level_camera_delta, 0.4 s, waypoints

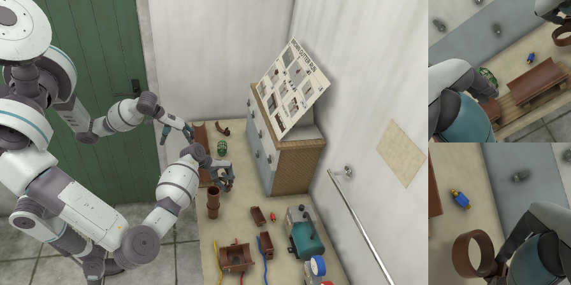R 76 1075 911, 33 86 -38, 76 -1 65, 7, tips 21 39 153, 24 77 155, 9 55 79. L -169 1009 1139, 0 100 0, -99 0 -13, 119, tips 21 14 152, 30 -130 154, 6 -130 154. Base. Camera 1161, 1 66 75, 100 -2 0

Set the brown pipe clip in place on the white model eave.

R556448606502445500493t503521493i503478492m500500500 L500500500500500500500 B500500500
